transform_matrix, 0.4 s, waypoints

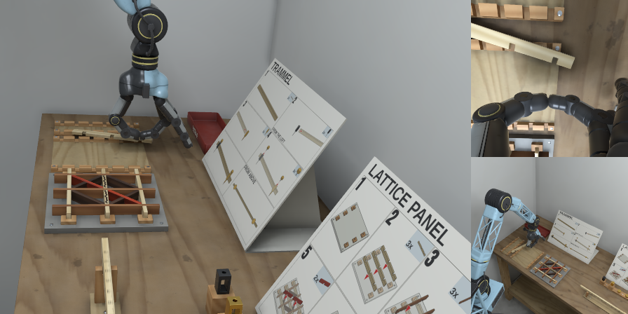R 671 -107 31, 0 0 -100, 96 -30 0, 0, tips 0 -13 157, 30 110 168, 0 7 159, -30 110 168. Camera 115 -1386 569, 51 78 -38, 86 -50 11
matrix: 0.296 0.955 0.002 0.671 0.955 -0.296 0.001 -0.107 0.002 0.002 -1.000 0.031; gripper: 0.000; thumb: 0.000 -0.013 0.157; index: 0.030 0.110 0.168; middle: 0.000 0.007 0.159; ring: -0.030 0.110 0.168

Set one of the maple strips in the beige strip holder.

matrix: 0.219 0.976 0.003 0.669 0.976 -0.219 0.001 -0.100 0.002 0.002 -1.000 0.061; gripper: 0.026; thumb: 0.000 -0.026 0.157; index: 0.030 0.125 0.157; middle: 0.000 0.024 0.160; ring: -0.030 0.125 0.157
